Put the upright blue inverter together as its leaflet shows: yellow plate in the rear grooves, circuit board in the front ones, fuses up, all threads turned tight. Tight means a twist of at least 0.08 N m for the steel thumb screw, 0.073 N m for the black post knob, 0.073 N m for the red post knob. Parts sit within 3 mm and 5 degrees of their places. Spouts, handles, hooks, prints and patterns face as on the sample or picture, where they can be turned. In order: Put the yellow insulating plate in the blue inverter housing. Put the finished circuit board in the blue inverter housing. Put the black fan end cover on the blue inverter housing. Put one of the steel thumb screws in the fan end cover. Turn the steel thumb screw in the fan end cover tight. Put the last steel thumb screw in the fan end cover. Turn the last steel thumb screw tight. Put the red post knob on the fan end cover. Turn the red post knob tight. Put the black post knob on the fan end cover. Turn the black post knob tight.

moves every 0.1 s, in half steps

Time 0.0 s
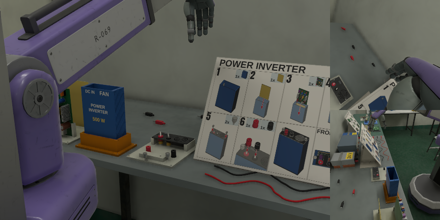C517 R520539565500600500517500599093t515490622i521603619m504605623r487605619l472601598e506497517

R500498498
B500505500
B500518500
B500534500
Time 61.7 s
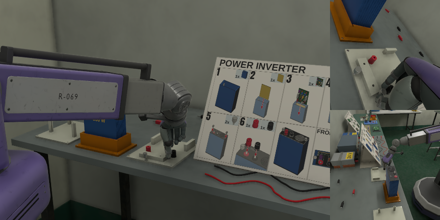C517 R500624557500600500492500600000t515536622i516566622m506537587r492531578l481533571e491568510

Rt500504500i499500500
Ri500496499
Rt500504500
Rt500504500i500499500
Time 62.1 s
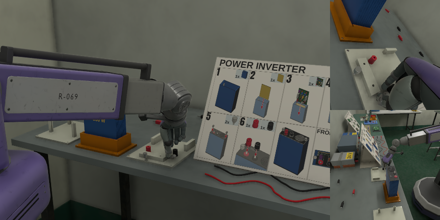C517 R500624557500600500492500600000t515540622i516563622m506537587r492531578l481533571e491568510

Rt500504500i500502501
hold
Ri500498500
Ri501496499
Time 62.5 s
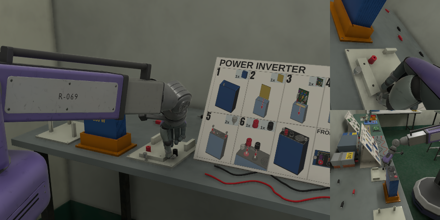C517 R500624557500600500492500600000t515540623i516564622m506537587r492531578l481533571e491568510

Ri501495499
Ri500499500
Ri499503501
hold
Ri500498500
Rt500502499i501496499
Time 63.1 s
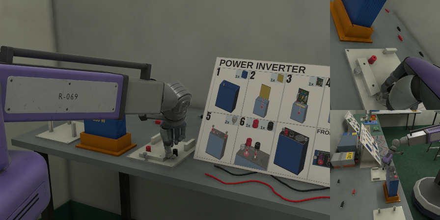C517 R500624557500600500492500600000t515540623i516563622m506537587r492531578l481533571e491568510

Ri501495499
hold
Rt499501499i499504501
hold
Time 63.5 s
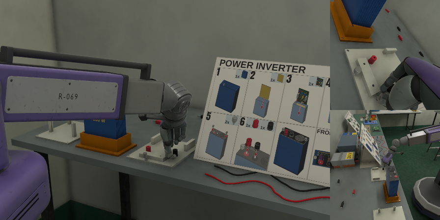C517 R500624557500600500492500600000t515540623i516561622m506537587r492531578l481533571e491568510

Ri499503500
Ri501497499
Rt500501500i500499500
Ri499504501
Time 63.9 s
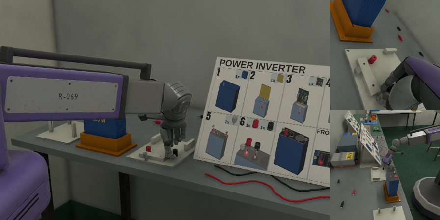C517 R500624557500600500492500600000t515540623i516561622m506537587r492531578l481533571e491568510

Ri499504501
Rt500501499i500499500
Ri501496499
Ri501495499
Rt499500500
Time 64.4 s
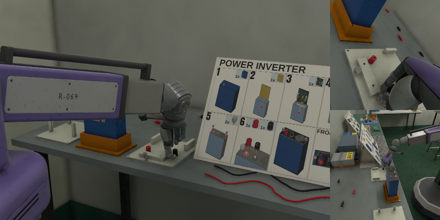C517 R500624557500600500492500600000t515540622i516560622m506537587r492531578l481533571e491568510

Rt500499500i499504501
hold
Ri499503501
Ri501497500
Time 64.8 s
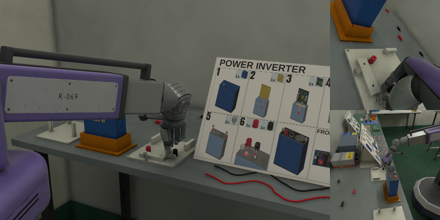C517 R500624557500600500492500600000t515538622i516564622m506537587r492531578l481533571e491568510

Ri501496499
Ri501495499
hold
Ri499504501
hold
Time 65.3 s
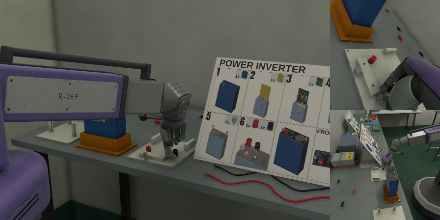C517 R500624557500600500492500600000t515538622i516559622m506537587r492531578l481533571e491568510

Ri500502500
Ri501496499
Ri500499500
Ri499504501
Ri499504501
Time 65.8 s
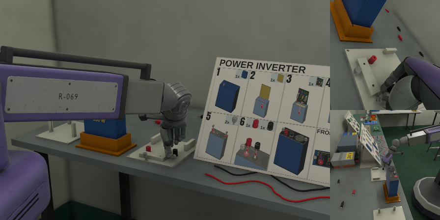C517 R500624557500600500492500600000t515538622i516562622m506537587r492531578l481533571e491568510

Ri500499500
Ri501496499
Ri501495499
hold
Ri499504501
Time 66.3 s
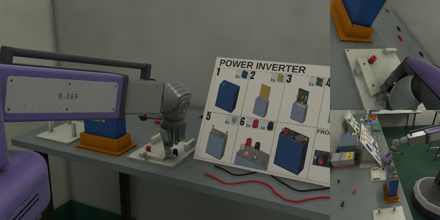C517 R500624557500600500492500600000t515538622i517559621m506537587r492531578l481533571e491568510

hold
R500494498i499503501
R500484500i501497499
R498470500i501496499
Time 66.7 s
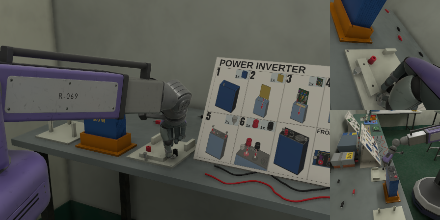C517 R500623557500600500492500600000t515538622i516562622m506537587r492531578l481533571e491567510

R496452502i500499500
R487434509i499505501
R474420520i499504501
R458410527i500499500
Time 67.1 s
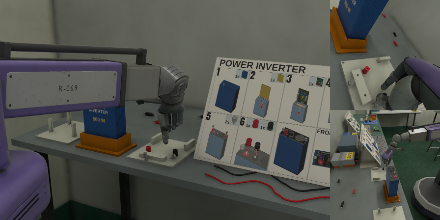C517 R498611559500600500492500600000t515538622i516563622m506537587r492531578l481533571e489557512

R450406532i501496499
R447404534i501495499
R445402536
R443402537i499504501
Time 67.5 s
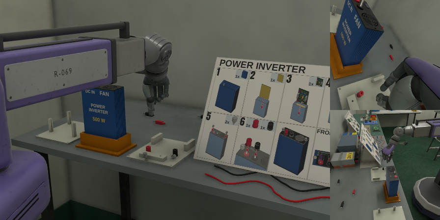C517 R487592566500600500493500600000t515538622i517558621m506537587r492531578l481533571e480541517

R445404534
R445406534i500502500
R447414534502504500500i501497499
R449428534502510500500i500499500
